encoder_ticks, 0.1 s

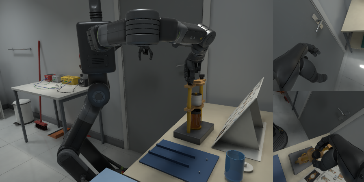R joints 100 70 -104 104 123 -62 -58, 401 -264 307, 0 0 -100, 13 99 0, 34, tips 15 22 124, 23 71 126, 7 72 125, -10 40 66, -22 39 60. L joints -20 63 44 132 66 -89 26, 324 427 344, 0 0 -100, -100 -10 0, 70, tips 15 -4 124, 24 -89 126, 6 -90 126, -10 -40 66, -22 -39 59. Torso joints 379. Base. Camera 41 -1089 503, 12 96 -27, 99 -14 -5
3185,2839,866,3234,3449,1347,1394,34,15,22,124,23,71,126,7,72,125,-10,40,66,-22,39,60,1818,2769,2554,3546,2799,1033,2341,70,15,-4,124,24,-89,126,6,-90,126,-10,-40,66,-22,-39,59,379,0,0,2048

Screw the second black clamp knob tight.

3185,2839,866,3234,3447,1348,1395,27,15,27,124,23,65,126,7,68,125,-10,40,66,-21,39,60,1818,2769,2554,3546,2799,1033,2341,71,15,-4,124,24,-89,126,6,-90,126,-10,-40,65,-21,-39,59,379,0,0,2048
